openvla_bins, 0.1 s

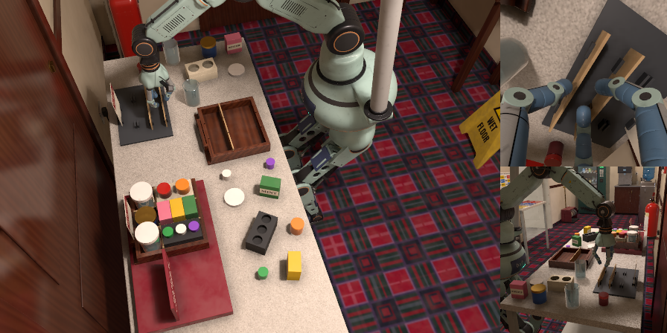R -309 -231 1569, 1 55 83, -97 19 -12, 30, tips 0 -23 147, 20 12 147, -20 12 146. Base. Camera 1260, 0 -55 -83

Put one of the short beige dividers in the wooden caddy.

128 128 128 128 128 128 54 128 128 128 128 128 128 128 128 128 128 128 128
